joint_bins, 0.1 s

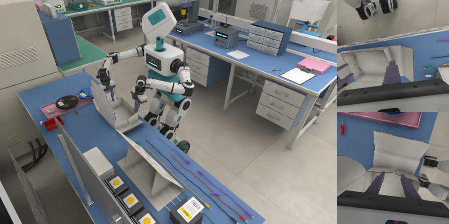R joints 88 14 -83 67 86 -95 -39, 551 -68 881, 1 0 -100, -100 -4 -1, 59. L joints 93 56 -81 101 97 -87 45, 493 237 941, 14 -21 -97, 3 98 -21, 0. Torso joints 292. Base. Camera 1125 1333 1909, -51 -60 -62, -76 65 0

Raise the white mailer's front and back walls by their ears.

128 128 128 128 128 128 128 121 124 130 130 107 133 125 106 0 128 128 128 128
